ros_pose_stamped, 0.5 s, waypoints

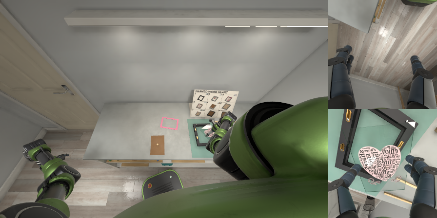R 326 -567 79, 7 0 -100, 24 -97 2, 100, tips 0 -58 145, 12 59 146, -12 59 146. L 442 592 166, 0 0 -100, -100 0 0, 126, tips 0 75 145, 12 -74 147, -12 -74 147. Base. Head -20 55. Camera 102 -25 1018, 54 -20 -82, -34 -94 0
right_pose: {position: {x: 0.3261, y: -0.5669, z: 0.0792}, orientation: {x: 0.992, y: 0.124, z: 0.035, w: 0.004}}
right_gripper: {position: 0.1002}
right_thumb: {thumb_x: 0.0000, thumb_y: -0.0584, thumb_z: 0.1447}
right_index: {index_x: 0.0115, index_y: 0.0589, index_z: 0.1463}
right_middle: {middle_x: -0.0115, middle_y: 0.0589, middle_z: 0.1463}
left_pose: {position: {x: 0.4420, y: 0.5924, z: 0.1658}, orientation: {x: 0.707, y: -0.707, z: -0.001, w: 0.001}}
left_gripper: {position: 0.1261}
left_thumb: {thumb_x: 0.0000, thumb_y: 0.0752, thumb_z: 0.1454}
left_index: {index_x: 0.0115, index_y: -0.0741, index_z: 0.1465}
left_middle: {middle_x: -0.0115, middle_y: -0.0741, middle_z: 0.1465}
base: {forward: 0.0000, left: 0.0000, turn_left: 0.000}
head: {pan: -0.349, tilt: 0.959}

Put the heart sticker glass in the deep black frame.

right_pose: {position: {x: 0.3526, y: -0.5405, z: 0.0813}, orientation: {x: 0.995, y: -0.086, z: 0.040, w: 0.012}}
right_gripper: {position: 0.0856}
right_thumb: {thumb_x: 0.0000, thumb_y: -0.0198, thumb_z: 0.1417}
right_index: {index_x: 0.0115, index_y: 0.0278, index_z: 0.1461}
right_middle: {middle_x: -0.0115, middle_y: 0.0278, middle_z: 0.1461}
left_pose: {position: {x: 0.4420, y: 0.5925, z: 0.1658}, orientation: {x: 0.707, y: -0.707, z: 0.000, w: 0.000}}
base: {forward: -0.0002, left: 0.0000, turn_left: 0.000}
